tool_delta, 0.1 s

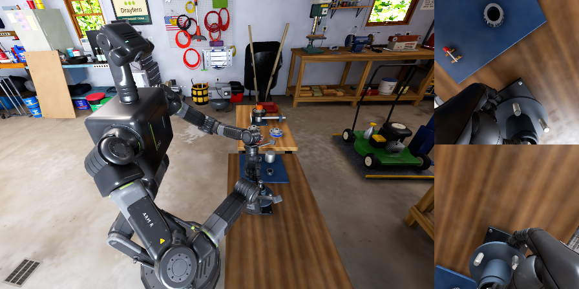R 154 687 564, 37 42 83, -8 91 -42, 60, tips 15 12 125, 24 89 126, 7 85 126, -10 43 56, -22 42 51. L 163 686 646, 3 41 -91, -3 -91 -41, 38, tips 15 -14 124, 15 -89 126, 7 -45 63, -10 -43 56, -22 -42 51. Base. Camera 776, -3 57 82, 100 4 0

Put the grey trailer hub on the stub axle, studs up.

R500501501500500500499t499499500i500500500m500500500r500499500l500500500 L500499501501500500499t500500500i500499500m500500500r500500500l501501500 B500500500
